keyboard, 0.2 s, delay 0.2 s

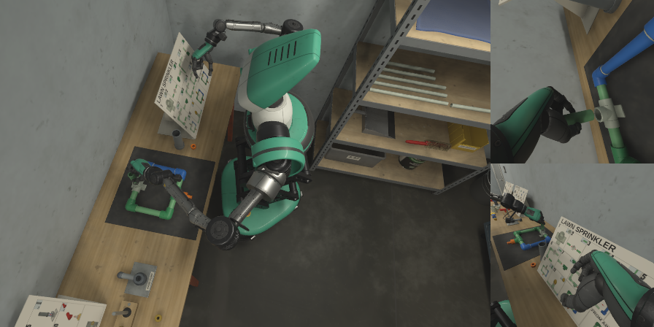R -124 1087 959, 11 86 -50, -94 -8 -34, 29, tips 15 16 124, 15 77 126, 6 44 74, -10 40 66, -22 39 59. L -393 1192 485, -67 71 -21, 31 1 -95, 9, tips 16 -30 124, 15 -65 125, 7 -45 63, -10 -43 56, -22 -42 51. Base. Camera 1305, 6 90 42, 100 -7 0

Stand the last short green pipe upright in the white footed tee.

L> f2 s1 x9
